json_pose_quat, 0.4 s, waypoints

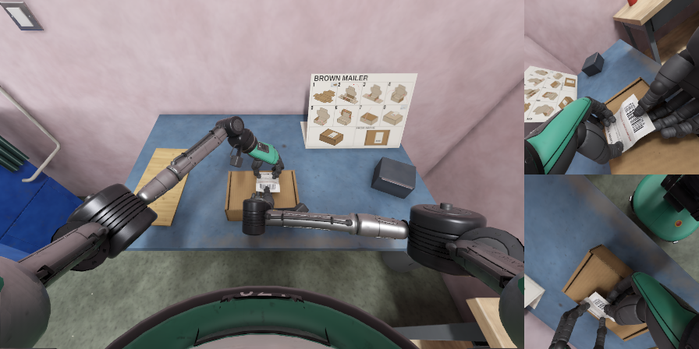R 436 -15 937, 97 -2 -26, -26 -12 -96, 0, tips 16 43 124, 21 54 125, 4 52 126, -13 48 122, -27 50 109. L 507 -15 928, 0 1 -100, -5 100 1, 36, tips 15 -21 124, 21 -73 126, 4 -72 125, -13 -73 122, -28 -75 109. Base. Head 0 52. Camera 77 0 1484, 61 0 -79, 0 -100 0
{"right": {"position": [0.436, -0.015, 0.937], "rotation": [0.397, -0.590, 0.530, -0.462], "gripper": 0.000, "thumb": [0.016, 0.043, 0.124], "index": [0.021, 0.054, 0.125], "middle": [0.004, 0.052, 0.126], "ring": [-0.013, 0.048, 0.122], "little": [-0.027, 0.050, 0.109]}, "left": {"position": [0.507, -0.015, 0.928], "rotation": [0.001, 0.024, -1.000, -0.007], "gripper": 0.036, "thumb": [0.015, -0.021, 0.124], "index": [0.021, -0.073, 0.126], "middle": [0.004, -0.072, 0.125], "ring": [-0.013, -0.073, 0.122], "little": [-0.028, -0.075, 0.109]}, "base": [0.000, 0.000, 0.000], "head": [0.000, 0.906]}

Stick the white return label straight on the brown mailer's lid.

{"right": {"thumb": [0.016, 0.057, 0.119], "index": [0.020, 0.045, 0.122], "middle": [0.004, 0.047, 0.123], "little": [-0.027, 0.051, 0.109]}, "left": {"position": [0.506, -0.015, 0.912], "rotation": [0.000, 0.024, -1.000, -0.007], "thumb": [0.015, -0.021, 0.125], "index": [0.021, -0.072, 0.125]}}
